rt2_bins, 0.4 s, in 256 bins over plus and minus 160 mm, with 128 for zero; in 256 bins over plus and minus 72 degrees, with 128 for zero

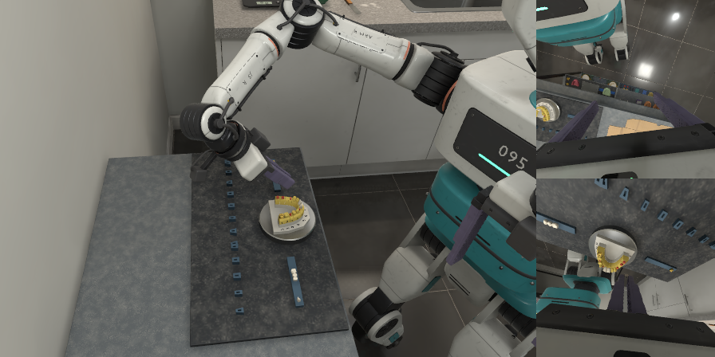R 375 -294 961, -64 7 -77, -11 -99 1, 8. L 322 137 1093, 0 0 -100, 0 100 0, 128. Camera 746 226 1584, -38 -61 -70, -86 51 3

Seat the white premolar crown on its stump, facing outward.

0 145 172 122 128 128 126 254 128 128 128 128 128 128 0
